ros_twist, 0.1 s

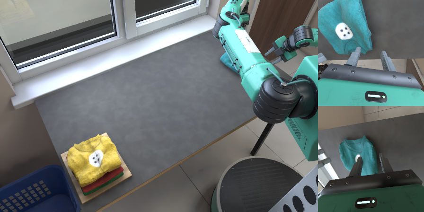R 541 -52 88, 41 19 -89, -80 -39 -45, 46. L 739 43 98, -24 -11 -96, 97 -2 -24, 56. Base. Camera -366 686 921, 63 -12 -77, -16 -99 2

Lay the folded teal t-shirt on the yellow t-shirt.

right_twist: {linear: {x: 0.012, y: 0.010, z: 0.001}, angular: {x: 0.03, y: 0.10, z: 0.00}}
right_gripper: {position: 0.046}
left_twist: {linear: {x: -0.007, y: 0.003, z: 0.015}, angular: {x: -0.17, y: -0.06, z: -0.69}}
left_gripper: {position: 0.056}
cmd_vel: {linear: {x: 0.000, y: 0.000}, angular: {z: 0.00}}
